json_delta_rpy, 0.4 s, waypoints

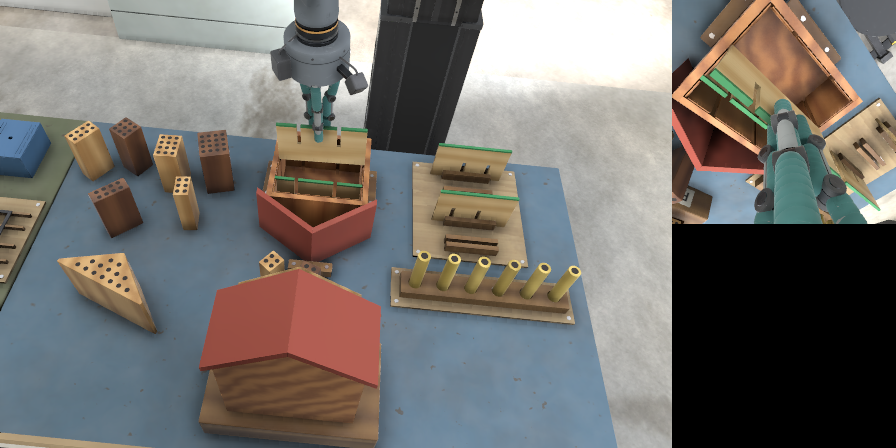R 485 -238 976, 0 5 -100, -100 1 0, 10. Base. Camera 1177 -196 1666, -58 0 -81, -8 100 6

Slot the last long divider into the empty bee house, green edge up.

{"arm": {"position": {"x": -0.1, "y": 2.4, "z": -26.9}, "rotation": {"roll": -2.0, "pitch": -0.1, "yaw": 0.0}, "grip": 0.00}, "base": {"forward": 0.0, "left": -0.2, "turn_left": 0.0}}
